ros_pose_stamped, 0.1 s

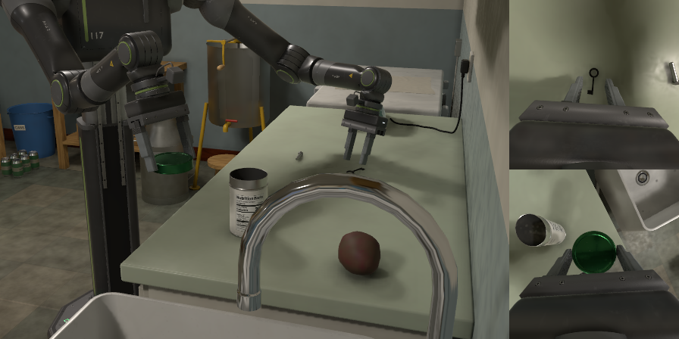R 700 -79 182, 32 12 -94, 35 -94 0, 84. L 510 502 38, 8 -30 -95, -97 -26 0, 42. Camera 1731 -451 549, -83 44 -34, 47 88 0
right_pose: {position: {x: 0.7001, y: -0.0790, z: 0.1822}, orientation: {x: -0.969, y: -0.173, z: -0.172, w: 0.032}}
right_gripper: {position: 0.0835}
left_pose: {position: {x: 0.5099, y: 0.5024, z: 0.0383}, orientation: {x: 0.783, y: -0.602, z: 0.123, w: 0.096}}
left_gripper: {position: 0.0421}

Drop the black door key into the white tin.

right_pose: {position: {x: 0.7004, y: -0.0788, z: 0.1820}, orientation: {x: -0.969, y: -0.173, z: -0.171, w: 0.032}}
right_gripper: {position: 0.0700}
left_pose: {position: {x: 0.5101, y: 0.5018, z: 0.0380}, orientation: {x: 0.783, y: -0.602, z: 0.123, w: 0.096}}
